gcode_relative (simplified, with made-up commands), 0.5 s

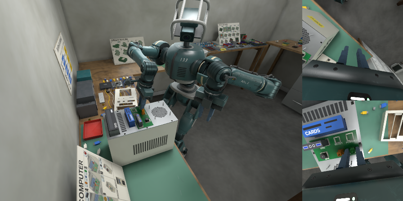R 506 96 265, 18 -7 -98, -37 -93 0, 20. L 400 390 326, 0 0 -100, -14 99 0, 27. Base. Camera 892 563 759, -56 -57 -60, -72 69 2

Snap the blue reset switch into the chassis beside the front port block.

T1 G91 G1 X-3.0 Y-15.6 Z37.6 A-0.1 B-0.2 C-0.5 S28.9
